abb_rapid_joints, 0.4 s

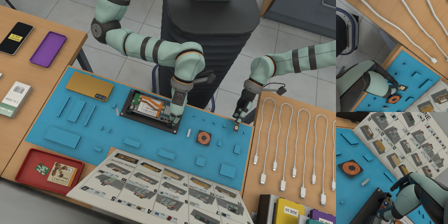R joints 23 29 -44 118 40 -122 116, 407 -150 66, 0 0 -100, 92 -38 0, 34, tips 13 6 105, 13 68 105, 6 37 63. L joints 69 39 -117 109 0 -61 -43, 431 65 40, 86 -51 -6, 9 4 99, 0, tips 14 -35 104, 15 -44 105, 5 -38 52. Torso joints 302. Base. Camera 647 -244 724, -36 10 -93, 7 99 8
T_ROB_R: MoveAbsJ [22.5,29.0,-44.2,117.5,39.6,-121.6,115.8], vmax, fine, tool0;
T_ROB_R: g_MoveTo 33.5;
T_ROB_R: Set_thumb [12.8,6.4,104.8];
T_ROB_R: Set_index [12.6,68.5,105.5];
T_ROB_R: Set_middle [5.5,36.5,62.6];
T_ROB_L: MoveAbsJ [69.4,38.9,-117.0,108.9,-0.2,-60.7,-43.3], vmax, fine, tool0;
T_ROB_L: g_MoveTo 0.0;
T_ROB_L: Set_thumb [14.0,-34.8,103.6];
T_ROB_L: Set_index [14.8,-44.1,105.0];
T_ROB_L: Set_middle [5.5,-37.9,52.3];
Set_torso [301.5];
Set_base [0.0,0.0,0.0];

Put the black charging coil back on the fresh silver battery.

T_ROB_R: MoveAbsJ [32.4,17.9,-46.6,102.6,38.3,-121.2,116.5], vmax, fine, tool0;
T_ROB_R: g_MoveTo 9.7;
T_ROB_R: Set_thumb [13.9,27.2,101.9];
T_ROB_R: Set_index [14.6,46.7,101.5];
T_ROB_R: Set_middle [5.5,36.5,60.6];
T_ROB_L: MoveAbsJ [69.4,39.0,-117.0,109.1,-0.2,-60.8,-43.3], vmax, fine, tool0;
T_ROB_L: Set_thumb [15.5,-42.8,100.8];
T_ROB_L: Set_index [16.0,-34.2,101.0];
T_ROB_L: Set_middle [5.5,-37.9,52.2];
